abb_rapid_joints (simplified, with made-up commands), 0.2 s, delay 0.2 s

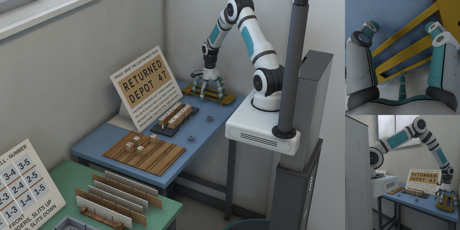R joints 41 47 94 -1 38 53, 489 -376 26, 0 -1 -100, -6 -100 1, 149, tips 0 -83 147, 77 -25 148, 48 66 148, -49 67 148, -77 -25 147. Torso joints 754. Base. Camera -392 1678 1220, 41 -76 -51, -88 -47 -1
MoveAbsJ [41.1,47.4,94.3,-0.6,37.8,52.5], v10, fine, tool0;
g_MoveTo 149.3;
Set_thumb [0.0,-83.2,147.2];
Set_index [77.5,-25.2,147.6];
Set_middle [48.0,66.3,147.8];
Set_ring [-48.7,67.2,148.0];
Set_little [-77.1,-25.0,147.4];
Set_torso [754.0];
Set_base [0.0,0.0,0.0];

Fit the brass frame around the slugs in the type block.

MoveAbsJ [41.1,48.0,94.3,-0.6,37.2,52.5], v20, fine, tool0;
g_MoveTo 141.7;
Set_thumb [0.0,-78.9,146.6];
Set_index [75.0,-24.5,146.6];
Set_middle [47.0,64.3,146.8];
Set_ring [-45.5,61.9,146.8];
Set_little [-72.9,-23.6,146.4];
Set_base [0.0,-0.1,0.0];
